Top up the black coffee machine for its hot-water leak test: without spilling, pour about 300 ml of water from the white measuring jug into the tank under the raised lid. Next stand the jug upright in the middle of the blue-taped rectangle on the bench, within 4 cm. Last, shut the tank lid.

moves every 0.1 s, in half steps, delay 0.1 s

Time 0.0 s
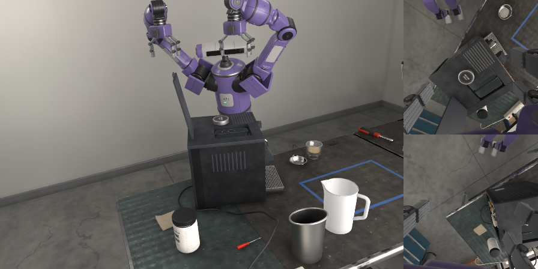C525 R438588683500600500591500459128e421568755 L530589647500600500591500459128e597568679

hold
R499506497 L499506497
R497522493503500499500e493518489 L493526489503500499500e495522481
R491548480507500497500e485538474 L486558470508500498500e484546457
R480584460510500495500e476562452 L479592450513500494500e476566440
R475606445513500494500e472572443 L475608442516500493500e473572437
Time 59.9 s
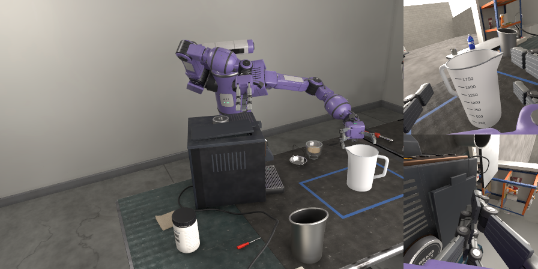C525 R533640610485555418483416448000e467584692 L675704613478504403403503522128e656668743

R471436527500500500540
R474446524500500500540
R478458520500500500540
R484472514500500500540
R490480508500500500540
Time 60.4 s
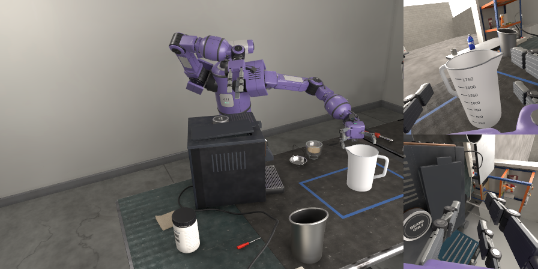C525 R525623617486555417483416448040e458576701 L675704612478504403403503522128e656668743

R495490504500502500540
R499498502500502500540
R500502500500500500540
R498502499500500500540
R498500499500500500540
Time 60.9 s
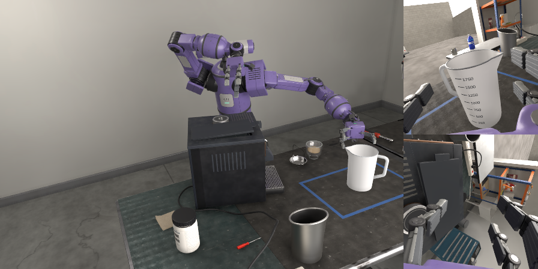C525 R524621618486554417483416448087e457575703 L675704612478505403403503522128e656668743

hold
hold
hold
hold
hold
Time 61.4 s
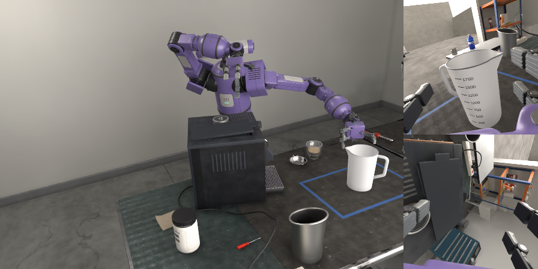C525 R524621618486554417483416448127e456575703 L675704612478505403403503522128e656668743

hold
R501502498
hold
hold
hold
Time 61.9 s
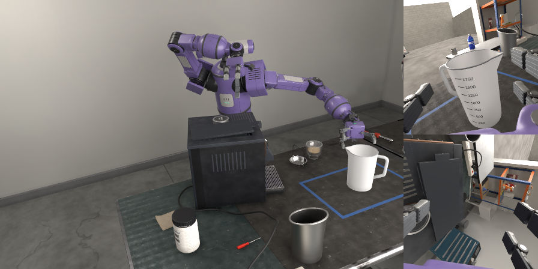C525 R524621618486555417483416448127e457575702 L675704612478505403403503522128e656668743

hold
hold
hold
hold
hold
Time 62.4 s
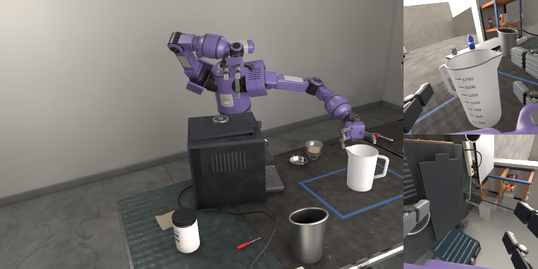C525 R524621618486554417483416448127e457575702 L675704612478505403403503522128e656668743

hold
hold
hold
hold
hold
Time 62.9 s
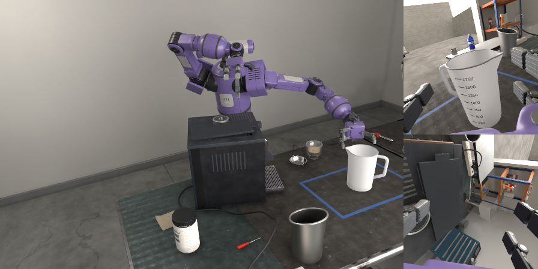C525 R524621618486554417483416448127e457575702 L675704612478505403403503522128e656668743

hold
hold
hold
hold
hold
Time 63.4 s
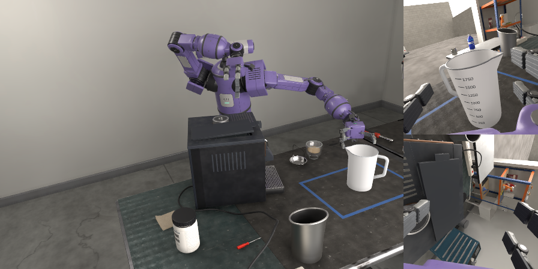C525 R524621618486554417483416448127e457575702 L675704612478505403403503522128e656668743

hold
hold
hold
hold
hold
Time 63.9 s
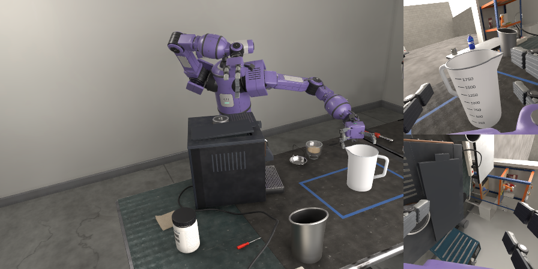C525 R524621618486554417483416448127e457575702 L675704612478505403403503522128e656668743

hold
hold
hold
hold
hold
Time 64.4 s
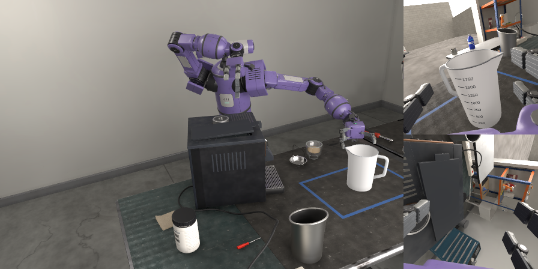C525 R524621618486554417483416448127e457575702 L675704612478505403403503522128e656668743

hold
hold
hold
hold
hold
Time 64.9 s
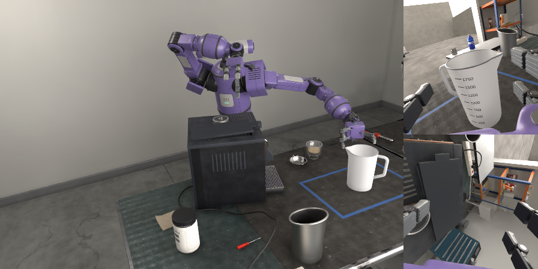C525 R524621618486554417483416448127e457575702 L675704612478505403403503522128e656668743

hold
hold
hold
hold
hold
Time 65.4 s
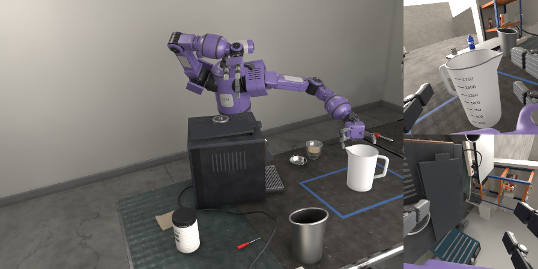C525 R524621618486554417483416448127e457575702 L675704612478505403403503522128e656668743

hold
hold
hold
hold
hold
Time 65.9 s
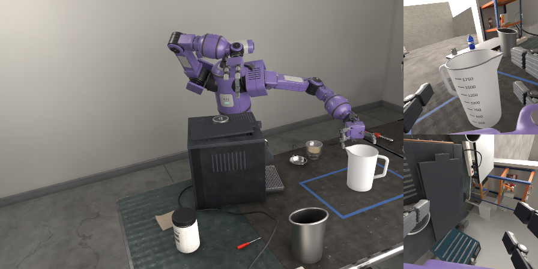C525 R524621618486554417483416448127e457575702 L675704612478505403403503522128e656668743

hold
hold
hold
hold
hold
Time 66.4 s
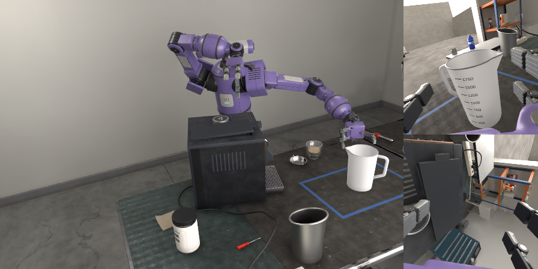C525 R524621618486554417483416448127e457575702 L675704612478505403403503522128e656668743

hold
hold
hold
hold
hold
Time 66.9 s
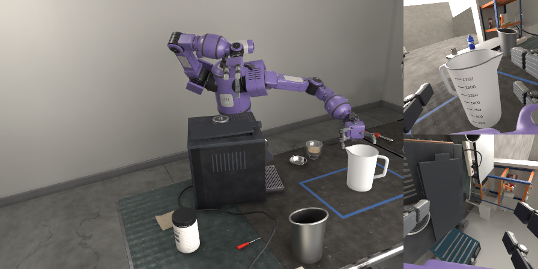C525 R524621618486554417483416448127e457575702 L675704612478505403403503522128e656668743

hold
hold
hold
hold
hold
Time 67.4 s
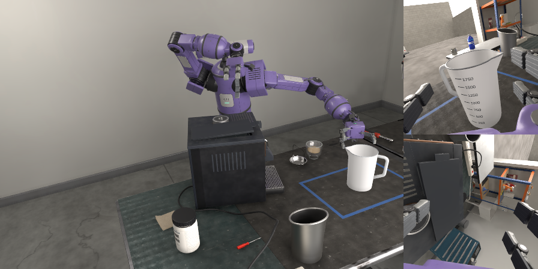C525 R524621618486554417483416448127e457575702 L675704612478505403403503522128e656668743

hold
hold
hold
hold
hold
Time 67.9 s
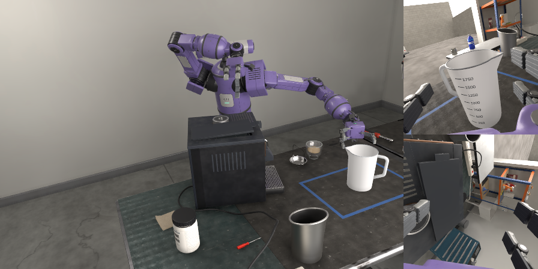C525 R524621618486554417483416448127e457575702 L675704612478505403403503522128e656668743

hold
hold
hold
hold
hold
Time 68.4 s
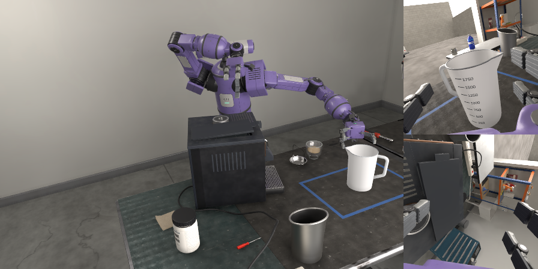C525 R524621618486554417483416448127e457575702 L675704612478505403403503522128e656668743

hold
hold
hold
R503504495502500501460
R505510489502500501460
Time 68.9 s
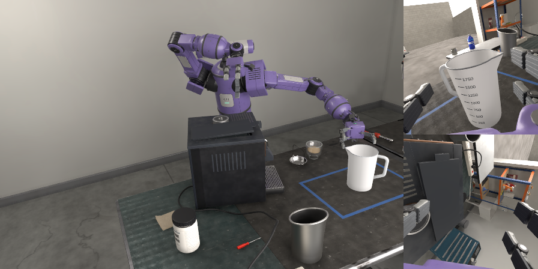C525 R524621618486554417483416448127e457575702 L675704612478505403403503522128e656668743

R509518482504500500460
R512526477510500499500
R516532474519500500500
R516536474523500500460
R514536473528500501460
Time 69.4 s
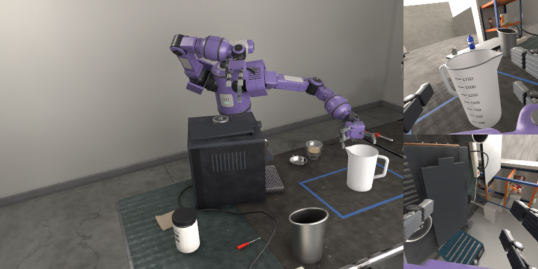C525 R527626613485562423483421441111e461579697 L675704612478505403403503522128e656668743

R514538473531500503460
R513538475532498501460
R514538478532498501460
R510538480532500501460
R511538483532500501467
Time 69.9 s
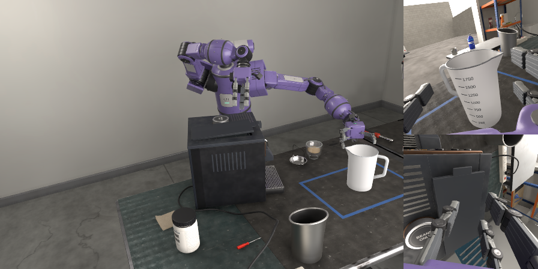C525 R530637606485582444484442420033e471588688 L675704612478505403403503522128e656668743

R511538483529500502500
R509536485525500501500
R507536488516500501500
R505532491509500501500
R500526496504500500500
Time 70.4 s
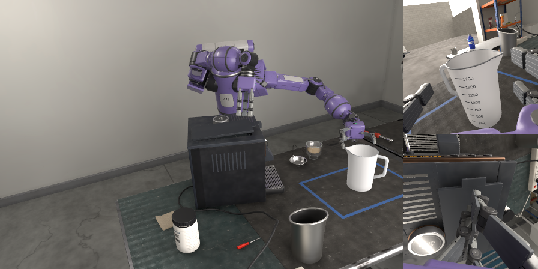C525 R533647602484593467484465408000e484599682 L675704612478505403403503522128e656668743

R499516497
R501508498
hold
hold
hold
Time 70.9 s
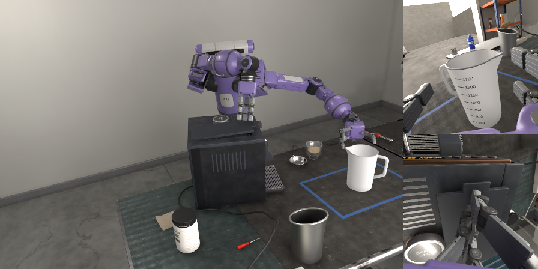C525 R533651601484594469485466407000e485602681 L675704612478505403403503522128e656668743

R500502500
R500506500
R500510500
R500508500
R500508500
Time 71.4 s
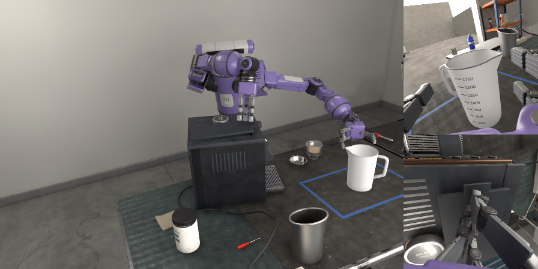C525 R533653601484594469484466407000e485602680 L675704612478505403403503522128e656668743

R500508500
R500508500
R500506500
R500508500
R500508500
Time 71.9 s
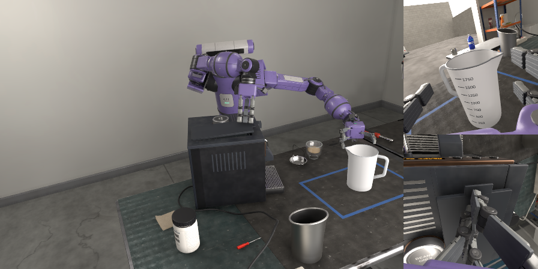C525 R533654601484594469484466407000e484603680 L675704612478505403403503522128e656668743

R500510500
R500512500
R500514500
R500516500
R498516499
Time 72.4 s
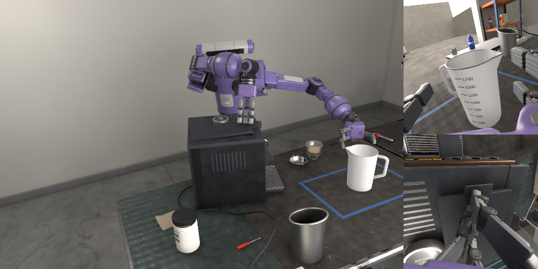C525 R533655601485593468484466407000e483603680 L675704613478505403403503522128e656668743

R498516499
R498516499
R498516499
R498516499
R498516499
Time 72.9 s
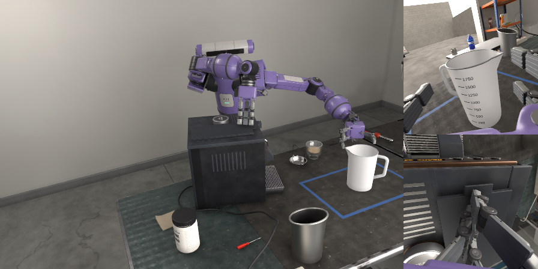C525 R533657601485594468484466407000e483604679 L675704613478505403403503522128e656668743

R498518499
R498520499
R498524499
R498526499
R498528499
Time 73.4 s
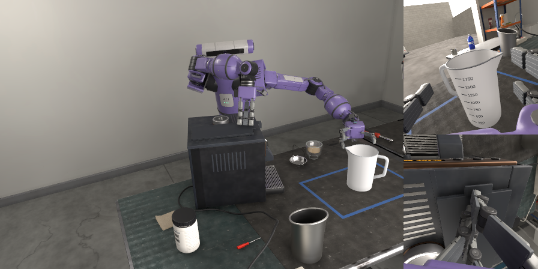C525 R533657601486593467484465408000e482604679 L675704613478504403403503522128e656668743

R498532499
R498534499
R500536500
R498540499
R499542497
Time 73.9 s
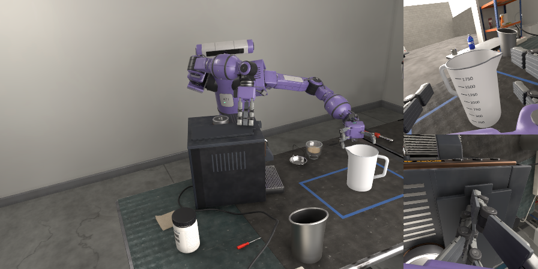C525 R533657601487593466483464408000e481604679 L675704613478504403403503522128e656668743

R499544497
R501504494500500500500 L501504494
hold
hold
hold
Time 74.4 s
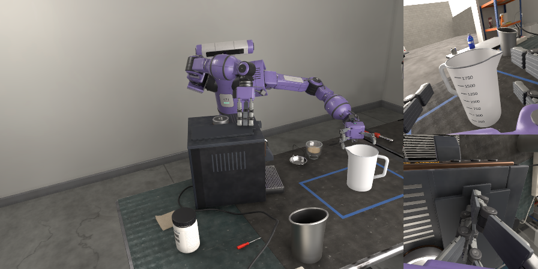C525 R533658600490593465482464409000e478604679 L675704612478505403403503522128e656668743

hold
hold
hold
hold
hold
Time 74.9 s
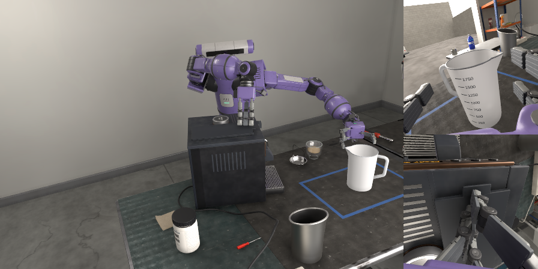C525 R533657600488593466483464408000e480604679 L675704612478504403403503522128e656668743

hold
hold
hold
hold
hold
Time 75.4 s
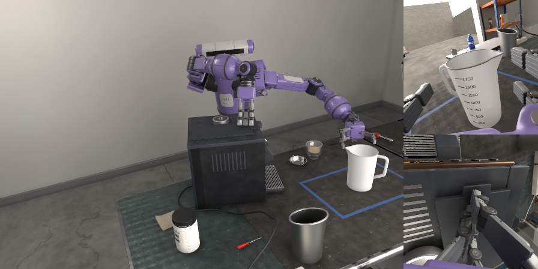C525 R533657600488593466483464408000e480604679 L675704612478504403403503522128e656668743

hold
hold
hold
hold
hold
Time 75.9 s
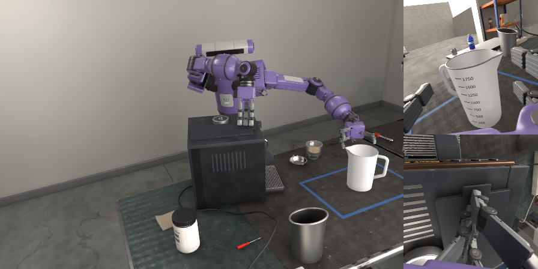C525 R533657600488593466483464408000e480604679 L675704612478504403403503522128e656668743

hold
hold
hold
hold
hold
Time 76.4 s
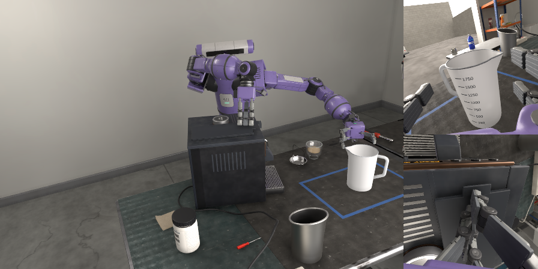C525 R533657600488593466483464408000e480604679 L675704612478504403403503522128e656668743

hold
hold
hold
hold
hold
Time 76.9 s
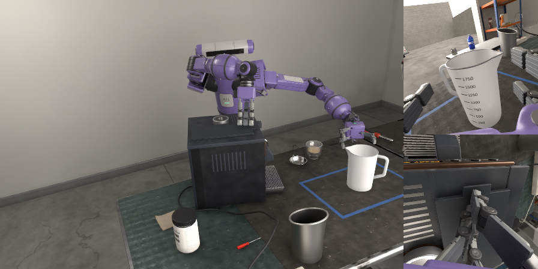C525 R533657600488593466483464408000e480604679 L675704612478504403403503522128e656668743

hold
hold
hold
hold
hold
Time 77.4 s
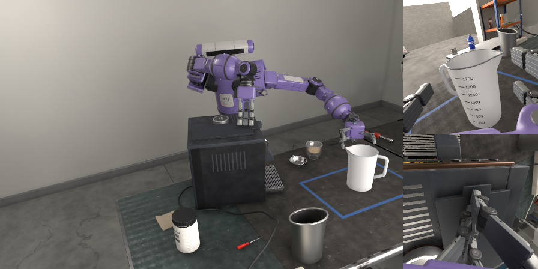C525 R533657600488593466483464408000e480604679 L675704612478504403403503522128e656668743

hold
hold
hold
hold
hold
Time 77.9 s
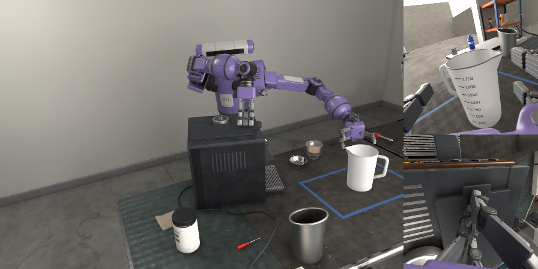C525 R533657600488593466483464408000e480604679 L675704612478504403403503522128e656668743

hold
R498496499
R498486499502500501540
R497472501500500500540
R495460504497500501540
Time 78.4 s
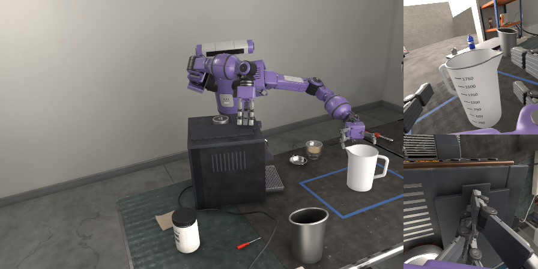C525 R533656600488593466483464408000e480603680 L675704612478505403403503522128e656668743

R487446506491500499540 L499500502
R479438508484500499540
R468434511475500499540
R460434515471500498540
R455438519472500499540
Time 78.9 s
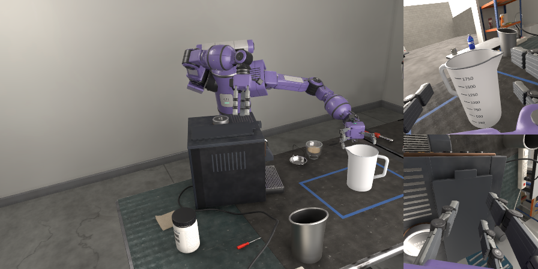C525 R529641602488588455483453413054e472594685 L675704612478504403403503522128e656668743

R456448518479500499540
R463460515487500499540
R469470512493500500526
R478478510497500501500
R484486507
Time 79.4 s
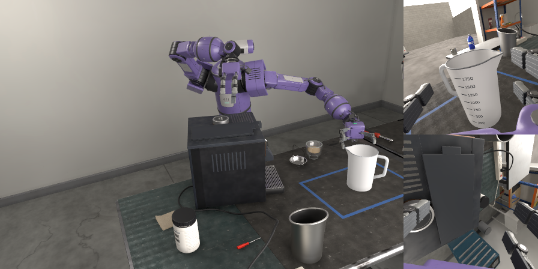C525 R518628607489579439482438423128e457585693 L675704612478504403403503522128e656668743

hold
hold
R500500500
R500500500
hold
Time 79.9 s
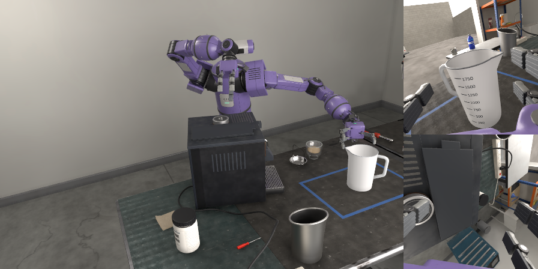C525 R516626607489578439482438424128e455584694 L675704612478505403403503522128e656668743

hold
hold
hold
hold
hold
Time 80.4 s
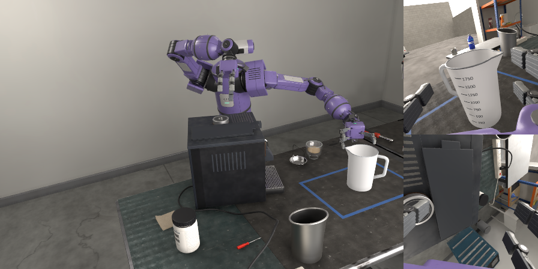C525 R516626608489578439482438424128e455584694 L675704612478505403403503522128e656668743

hold
hold
hold
hold
hold
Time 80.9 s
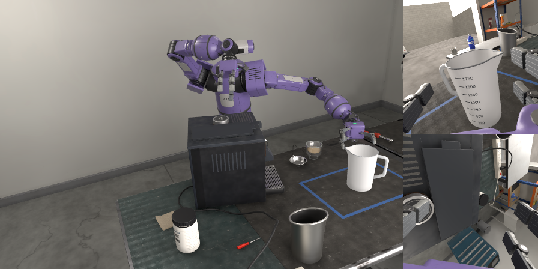C525 R516626608489578439482438424128e455584694 L675704612478505403403503522128e656668743

hold
hold
hold
hold
hold
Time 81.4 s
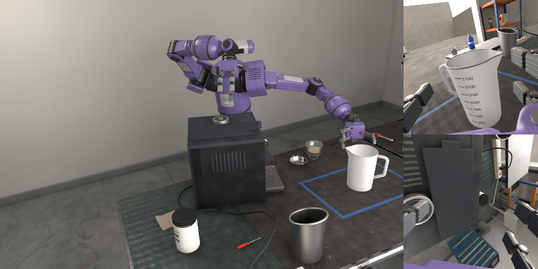C525 R516626608489578439482438424128e455584694 L675704612478505403403503522128e656668743

hold
hold
hold
hold
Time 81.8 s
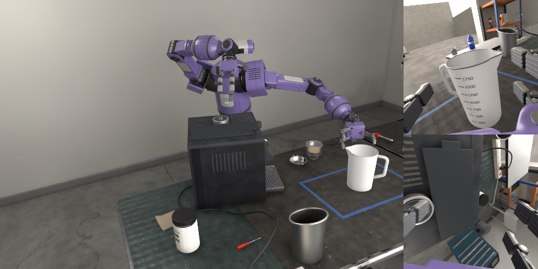C525 R516626608489578439482438424128e455584694 L675704612478505403403503522128e656668743

hold
hold
hold
hold
hold
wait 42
done
